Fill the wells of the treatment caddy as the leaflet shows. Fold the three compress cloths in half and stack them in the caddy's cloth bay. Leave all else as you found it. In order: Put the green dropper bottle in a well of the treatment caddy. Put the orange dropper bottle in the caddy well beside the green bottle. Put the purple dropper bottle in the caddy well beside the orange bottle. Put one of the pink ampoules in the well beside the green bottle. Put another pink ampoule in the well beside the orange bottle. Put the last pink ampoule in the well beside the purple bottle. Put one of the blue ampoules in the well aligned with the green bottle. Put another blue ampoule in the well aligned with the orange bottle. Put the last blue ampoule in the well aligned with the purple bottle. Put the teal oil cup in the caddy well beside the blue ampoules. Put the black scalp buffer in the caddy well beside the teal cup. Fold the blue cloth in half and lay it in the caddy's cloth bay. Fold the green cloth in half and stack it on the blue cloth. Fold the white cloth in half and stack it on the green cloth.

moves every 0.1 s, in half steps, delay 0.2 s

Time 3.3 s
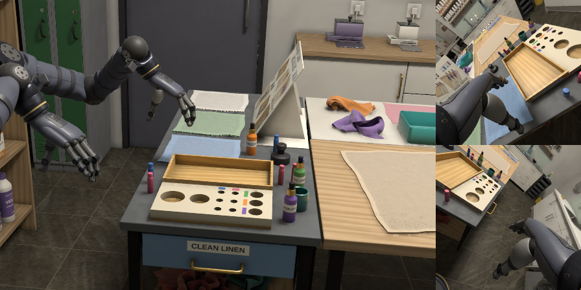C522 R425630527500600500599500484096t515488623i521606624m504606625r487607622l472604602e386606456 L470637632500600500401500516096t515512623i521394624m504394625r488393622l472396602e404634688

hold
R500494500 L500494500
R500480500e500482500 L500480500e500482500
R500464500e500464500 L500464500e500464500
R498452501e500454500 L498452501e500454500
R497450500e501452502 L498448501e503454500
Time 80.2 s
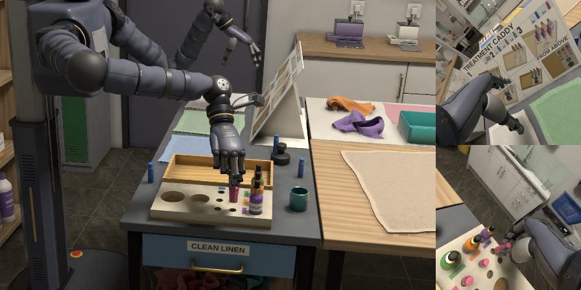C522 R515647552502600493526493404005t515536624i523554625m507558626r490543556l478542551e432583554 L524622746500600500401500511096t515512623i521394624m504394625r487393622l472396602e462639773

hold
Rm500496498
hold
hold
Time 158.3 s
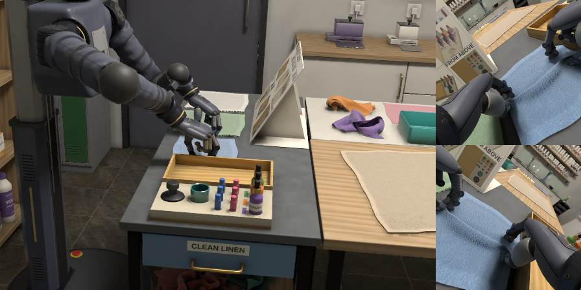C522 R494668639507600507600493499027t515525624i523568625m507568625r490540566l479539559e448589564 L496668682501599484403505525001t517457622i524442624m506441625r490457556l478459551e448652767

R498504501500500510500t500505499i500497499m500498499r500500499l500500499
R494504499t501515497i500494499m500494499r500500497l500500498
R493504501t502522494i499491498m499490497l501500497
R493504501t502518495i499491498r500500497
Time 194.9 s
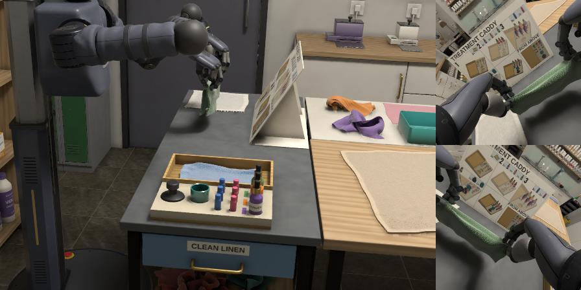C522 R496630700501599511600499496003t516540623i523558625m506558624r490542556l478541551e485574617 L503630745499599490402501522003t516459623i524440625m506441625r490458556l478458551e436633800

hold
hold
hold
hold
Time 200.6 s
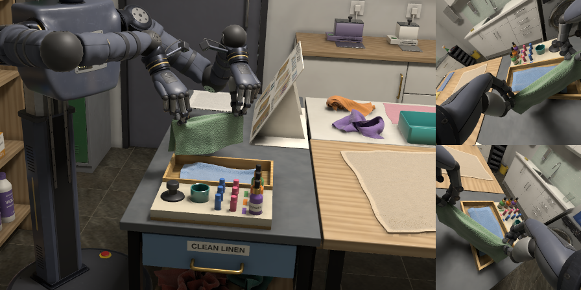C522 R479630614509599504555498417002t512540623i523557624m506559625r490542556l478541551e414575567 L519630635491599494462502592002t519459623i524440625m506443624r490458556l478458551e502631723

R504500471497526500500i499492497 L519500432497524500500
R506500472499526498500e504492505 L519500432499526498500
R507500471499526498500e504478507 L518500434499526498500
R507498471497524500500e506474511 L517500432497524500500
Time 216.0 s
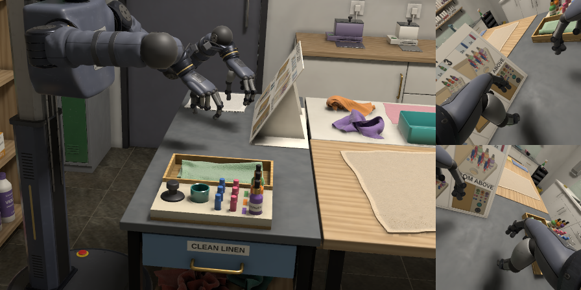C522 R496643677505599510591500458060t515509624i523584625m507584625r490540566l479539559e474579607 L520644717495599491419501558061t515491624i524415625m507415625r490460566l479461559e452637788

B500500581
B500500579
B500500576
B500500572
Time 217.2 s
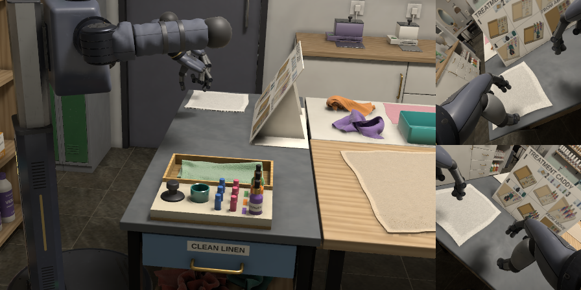C522 R482643740499599511599500515060t515509624i523584625m507584625r490540566l479539559e502579667 L480643787501599490400501504061t515491624i524415625m507415625r490460566l479461559e388636809

R500500497 L503500497
hold
hold
hold
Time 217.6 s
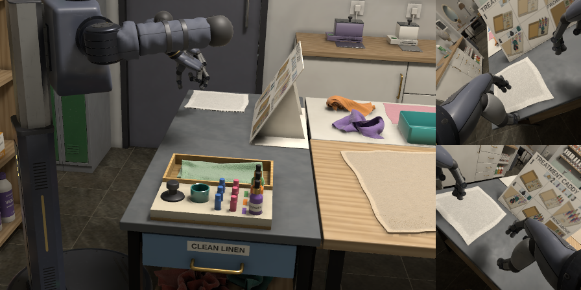C522 R481643743498599511598500517060t515509624i523584625m507584625r490540566l479539559e502579669 L478644789501599490400501501061t515491624i524415625m507415625r490460566l479461559e386637809

hold
R503502503 L505502503
R508504506500502500500 L511504507500502500500
R513508513500504500500 L519506510500504500500
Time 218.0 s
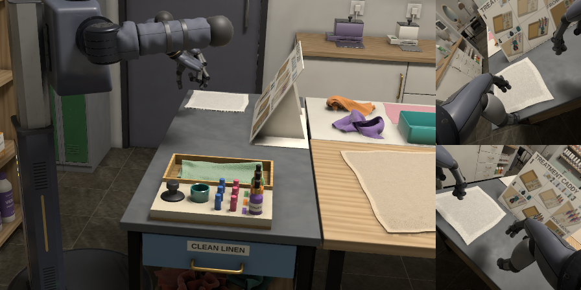C522 R481644743498599511599500517060t515509624i523584625m507584625r490540566l479539559e502580669 L478644789501599490400501501061t515491624i524415625m507415625r490460566l479461559e386637808

R517510517500506500500 L523508515500504500500
R522512521500506500500 L529512520500506500500
R527514524500506500500 L536514522500508500500
R531518529500508500500 L543516527500508500500
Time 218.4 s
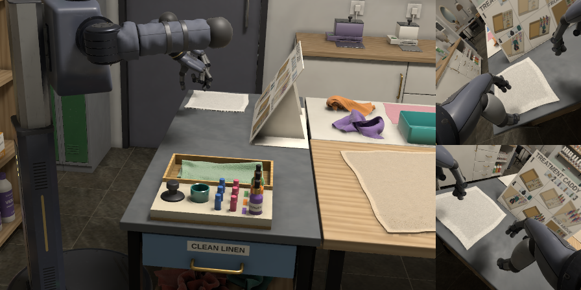C522 R485646746499599511599500513060t515509624i523584625m507584625r490540566l479539559e502581671 L483646792500599490400501505061t515491624i524415625m507415625r490460566l479461559e390636808

R534520532500510500500 L549518532502508499500
R538520536502512499500e489508527 L554520534502510499500
R539522538502512499500 L554522534500510500500
R538520536500510500500 L552518535499510498500
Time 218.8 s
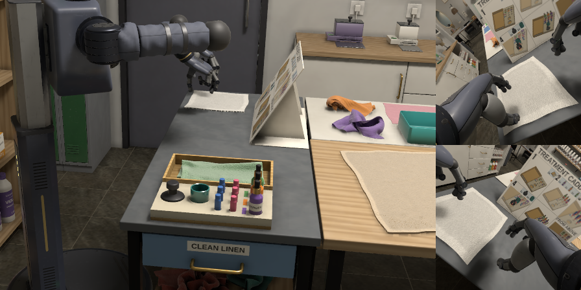C522 R492650753499599511600500506060t515509624i523584625m507584625r490540566l479539559e500584675 L493650799500600490401501512061t515491624i524415625m507415625r490460566l479461559e398635807

R534518532500508500500 L549518532502510499500
R527518527502510499500 L544518526502508499500
R522518521502508499500 L536514522502506499500
R516518516500506500500 L528514518500506500500
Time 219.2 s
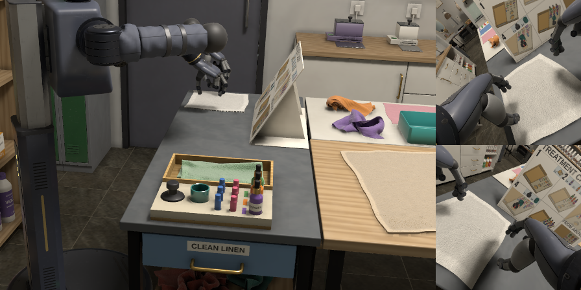C522 R499654760500599511600500499060t515509624i523584625m507584625r490540566l479539559e498588680 L504654806499599490402501519061t515491624i524415625m507415625r490460566l479461559e408632805

R512518511500504500500 L521516513500506500500
R509520508 L516520510
R505522506 L511522507
R503522503 L507524505
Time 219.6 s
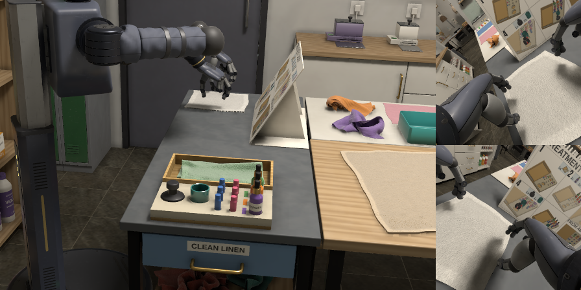C522 R502658763500599510600500496060t515509624i523584625m507584625r490540566l479539559e496591683 L509657809498599490403501522061t515491624i524415625m507415625r490460566l479461559e413630804

R501522502 L503524503
R501522502e495508507 L501524502
R500524500e495506507 L500524500
R500522500 L500524500
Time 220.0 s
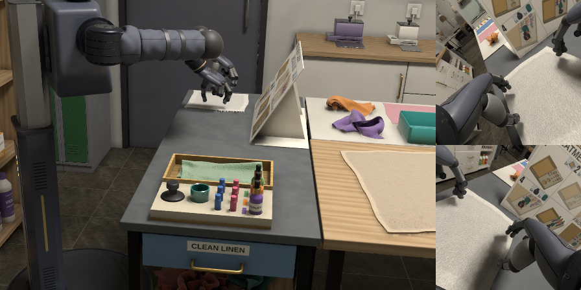C522 R503663764500599510600500496060t515509624i523584625m507584625r490540566l479539559e495593684 L510663810498599490403501522061t515491624i524415625m507415625r490460566l479461559e413631802

R499522498 L499526498
R500516500 L502520499
R500512500 L500514500
R500506500 L500506500
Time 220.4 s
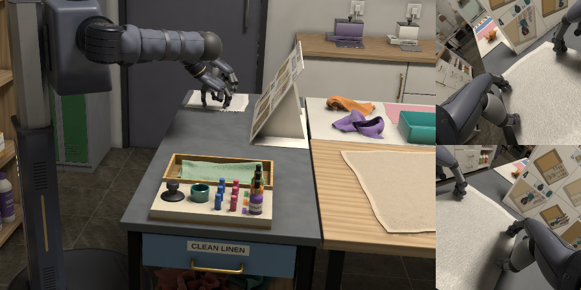C522 R503668764501599511600500496060t515509624i523584625m507584625r490540566l479539559e495596684 L510668810498599490403501522061t515491624i524415625m507415625r490460566l479461559e413632801

L500506500500500500500
R500506500
Rm499501501
Rt500502500 Lt500497500i500503500m500502500
Rt500507500i500497500m500497500r500500499 Lt501491500i500504500m500504500r500500499
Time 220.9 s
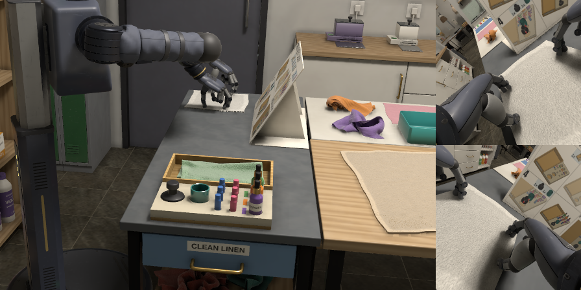C522 R503668764501599511600499496060t515509624i523584625m506584625r490540566l479539559e495596685 L510668810499600490403501522061t515492624i524415625m506416625r490460566l479461559e413632801

Rt501513500i500494500m500495500r500500497l500500497 Lt501482498i499507499m500508499r500500497l500500498
Rt501517499i500492500m500492499 Lt502477497i499509499m500511498
Rt501517498i500492500m499490499r500500497 Lt501479497i499510499m499512498r500500497l501500497
Rt501515497i500492499m499489498r500500497l501500498 Lt500489498m499509499r500500497
Rt500509498m500491499l501501498 Lt500497500i500504500m500506500
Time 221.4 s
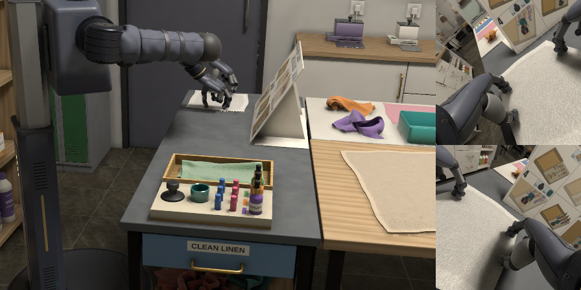C522 R503668764501599511600499496044t516520624i523578625m507582625r490540563l479539557e495596685 L510668810499600490403501522036t516474623i523424625m507422624r490460564l479461557e413632801

Rt500502500m500493500r500500497l501501498 Lt499504501i501500500m500503501r499500500
Rt499498501i500499500r500500497l500500498 Lt499510502i501497501m500499501r500500502l500500502
Rt499496502i500500501m500496501r500501498l500500498 Lt499514502i501495501m500496501r500499503
R496504501t499496501r499501499l499501499 L497504503t499513502i500495501m500496501r500499503
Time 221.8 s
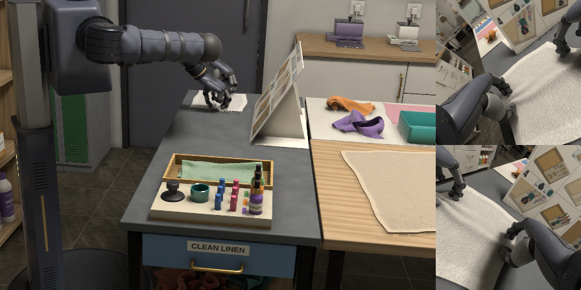C522 R503668764501599511600499496028t516530622i523571624m507575624r491540560l479540554e495596684 L511668809499599490403502522027t516470622i523429625m506427624r490460562l479461556e413632801

Rt499496501r499501501l500500501 L497504503t499511501i500496500m500496501r500500502l500500502
Ri500499500r499501502 L498504501t500510501i500497500m500496501
Rr500500503l501499502 Lr500501501
Lt500502500m500498501
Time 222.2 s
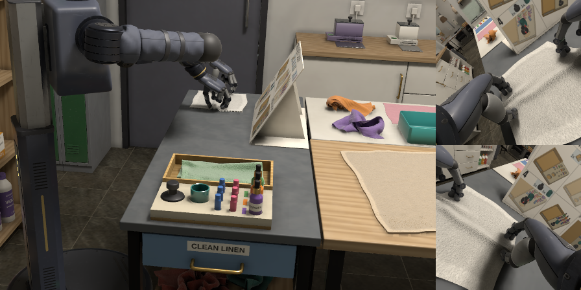C522 R503668763501599511600499496031t516527624i523572625m507575625r490541559l478540554e495596685 L510668810499599490403501522042t515481624i524424625m506425624r490459565l479461559e413632801

Rt500497501i500501500m500497500r500500502l500500502 Lt500494500i500503500m500501501
Rt500494501i500502500m500499500r500500502l500500502 Lt501487498i500506499m500504499r500500497l500499498
Rt500493500i500503500r500499504 Lt501480496i499509498m500508498
Rt499493500l500500502 Li499507499r500500497l501500497
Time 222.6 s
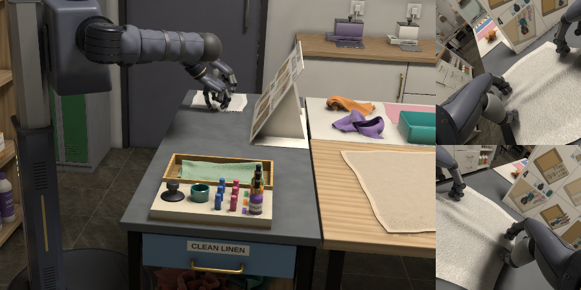C522 R503668763501599511600499496033t516525624i523572625m507575625r490541562l478540556e495596685 L510668810499600490403501522039t515479624i524425625m506425625r490460565l479461559e413632801

Rt499494500r500500502 Lt500494499i500503500m500505500r500500497l501500498
Rt499498500i500498500m499497500l500499502 Lt500501501
Rt500505500 Lt500505502i500499501r500500499
Rt501514498i500494499m499494499r500500497l501500498 Lt499509502i500498501m500500501r500500502l500500502
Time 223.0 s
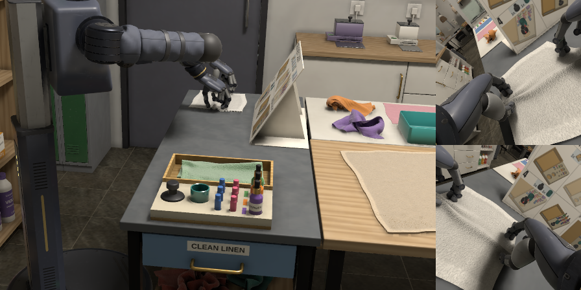C522 R503668764501599511600499496038t515521624i523573625m507575625r490540566l478540559e495596685 L510668809499599490403501522020t516465622i523431624m506430624r490460561l479460556e413632801

Rt502521495i499491498m500490497 L498504501t499511502i500497501m500499501r500500504
Rt501517496r500500497 Lt499511502
Rt500506499i500496500m500493499r500500497l501501498 Lt500509501i501497500m500498501l500500502
Rt499497502i500500501l501501498 Lt500508501r500500502
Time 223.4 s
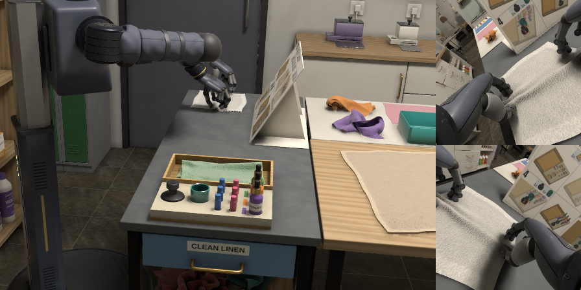C522 R503668764501599511600499496013t516539620i523565624m506569623r490540563l479540557e495596685 L510668810499599490403502522030t515474624i523429625m507429625r491460565l479460558e413632801

Rt499495502m500498501l500500499 Lt500499500i500501500m500500501
Rt499492502i500502501m500499501r500500502l500499501 Lt500492499i499505500m500503500r500500499
Rt499489502i501504501m500501501r500499503 Lt501484497i499509499m500506499r500500497l500500497
Rt499489502i501504501m500501501r500499503l500500502 Lt501480495i499509498m499508497
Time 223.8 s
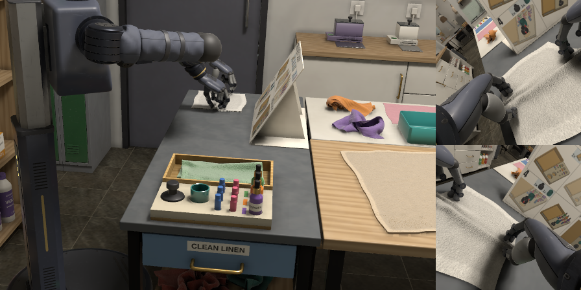C522 R503668764501599511600499496016t516535622i523565625m506568624r490540561l479540555e495596685 L510668810499600490403501522031t515476624i523430625m507429625r491460566l479460559e413632801

Rt500490501i501504500r500500502l500500502 Lt501488497m499508498r500500497
R498504501t500492501i501504500r500500502 Lt500498500i500502500m500505499r500500497l501499498
Rt500500501i500499500r500501502l500500502 Lt500503501m500502500l501499498
Rt500509499i499495500m500498500r500501500l500500501 Lt500504501m500502500r499500497l500499498
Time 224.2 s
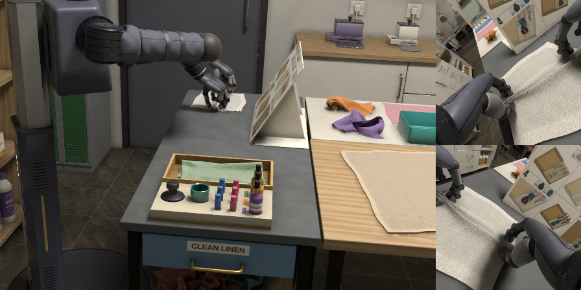C522 R503668764501599511600500496028t515526624i524569625m506568624r490540565l479539558e495596685 L510668809499599490403501522010t516460621i523437624m506434624r491460562l479460556e413632801

Rt501516496i499491498m500495498r500500497l500500498 Lt499504502i500500501m500502501l500500498
Rt502520494i499490498m500492498r500500497l501500497 Lt499504502i501499501m500501501r500499498l500500498
Rt502516495i499492498m499491498r500500497 Lt500499501i500501500m500503500r500498499
Rr500500497l501501498e500510497 Lt500496499i500503499m500505499
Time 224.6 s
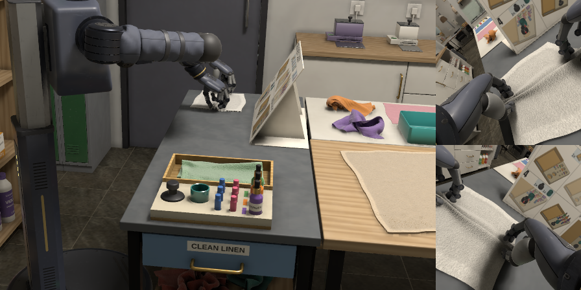C522 R503668764501599511600500496010t516538621i523562624m507566623r490540563l479539557e495596685 L510668809499599490403502522014t516464623i523437625m506434625r490460559l479459553e413632801

Rt501509497i499494498m499493498l500501498 Lt501490497i499506498m500507498r500499499l500499500
Rt501510497m500493498r500500497l500500498 Lt501488496i499507498m499509498r500499498l500499499
Ri500493499m500492498r500500497l500500498
Rt501510496i500493498l500501498 Lt501488495i499507498m499508497
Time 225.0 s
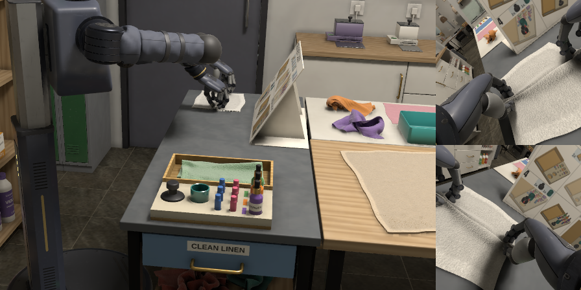C522 R503668764501599511600500496006t516541621i523560624m506564624r490540560l479540554e495597684 L510668809499599490403501522007t516460622i523440624m506437624r490458558l478459552e413632801

R498504501t501511496i499492498m500492498r500501498l500501498 Lt501487495i499508498m500508497r499499499l500500499
Rm500491497 L498504501m500508497
Rt501512496l500501499
Rt501513495i499492498r499501499 Lt502486494i499509497
Lm500508497
Rr499501499
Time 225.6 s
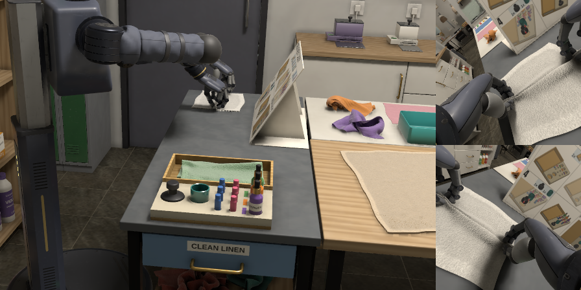C522 R503668764501599511600500496004t517541622i523559625m507562624r490542556l478542551e495597684 L510668809499600490403501522004t516459622i523440625m507440624r489457556l478458551e413632801

Rm499491497r500502499
Ri499492497
Rt501514495
Ri499491497
hold
Rm499491496
Rm499490496
hold
R498502501t501515494 L498500501
R498498501 L498496501
R500490500 L498488501
R500480500 L498478501
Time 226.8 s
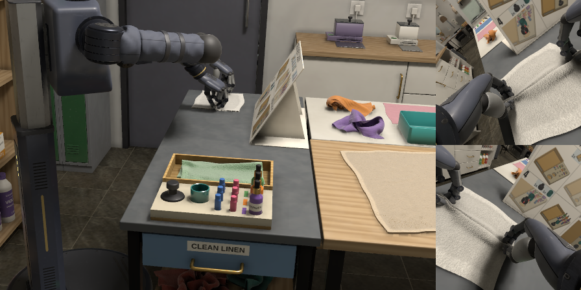C522 R503668764500599511600500496004t516541622i524558625m506561625r490543556l478542551e495597684 L510668809499599490403501522004t516459622i523440625m507440624r489457556l478458551e413632801

R502472499 L500470500
R500466497i498490497 L500464500
R500460497 L500460500
R500456500 L500456500
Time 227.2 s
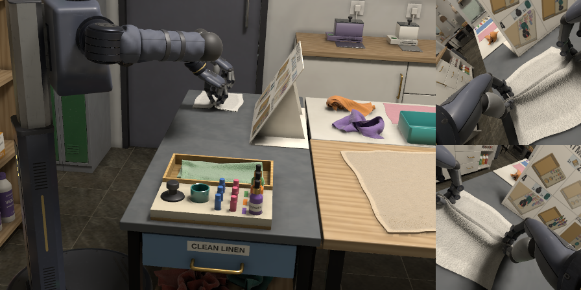C522 R503662764500599511600500496004t517541623i524559625m506560624r490543556l478542551e495594684 L510662810499599490403501522004t516459622i523440625m507441624r489457556l478458551e413631802

R500454500 L500452500
R500454500 L499452498
R500452500 L500452500
R500454500e503470497 L500454500
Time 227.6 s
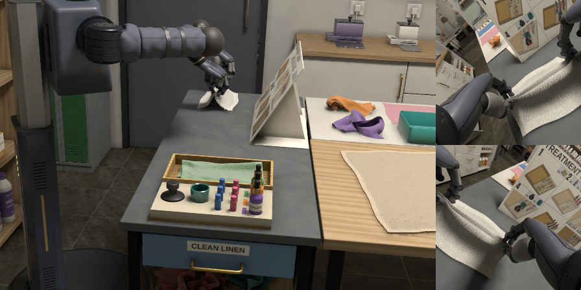C522 R503653764500599511600500496003t516540623i523558625m506560624r490543556l478542551e496589683 L510652809499599490403501522004t516459622i523440625m507441624r489457556l478458551e414627804

R500454497e502468496 L499454498e507488502
R500454497 L499454498e508482506
R497454497 L497454497
R493454495 L493452495
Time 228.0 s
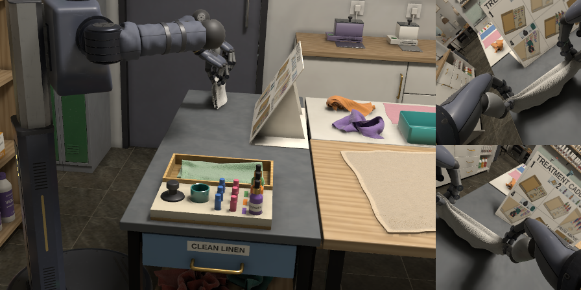C522 R503643764500599511600500496003t516540623i523558625m506560624r490543556l478542551e497583682 L510643809499599490403501522004t516459622i523440625m507441624r489457556l478458551e416624805

R485458489 L485458489
R479462481 L478462482500498500500
R474468475500498500500 L470470476
R466478468500496500500 L460478471500498500500
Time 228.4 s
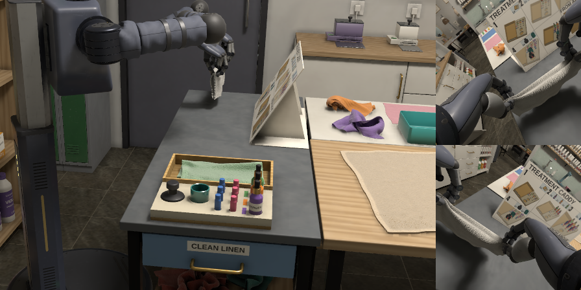C522 R500634762501599511600500496003t516540623i523558625m506560624r490543556l478542551e497579680 L507633807499600490402501522004t516459622i523440625m507441624r489457556l478458551e415621807

R462486466500496500500 L455486467500496500500
R461490465e508490481 L454492466
R461494465498498501500e506486482 L456494466498498501500
R460496463498496501500 L455494467498498501500
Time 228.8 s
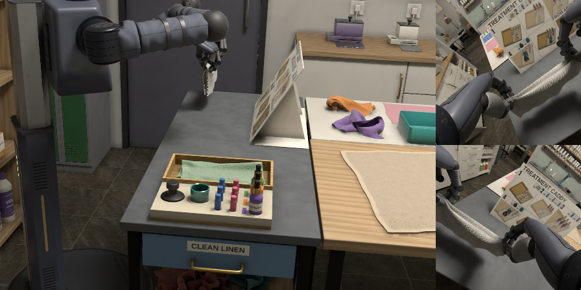C522 R493630755501599511600500498003t517540623i523558625m506560624r490543556l478542551e499577676 L498630800500600491402501519004t516459622i523440625m507441624r489457556l478458551e409625809

R461494465e504488486 L456496466498496501500
R465494467500498500500e500472490 L458496467
R467496470497496500500e498468491 L460496471500498500500
R468496474e499484496 L467496475500498500500
